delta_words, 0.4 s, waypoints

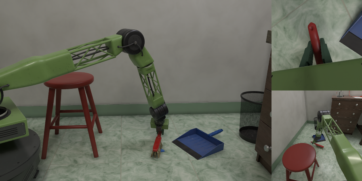R 163 782 1488, 11 88 46, 97 0 -23, 21. Base. Camera 824, 0 31 95, 100 0 0

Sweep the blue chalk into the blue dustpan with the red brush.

R left 9 up 1 near 6 ccw 17 close 21 B500500500
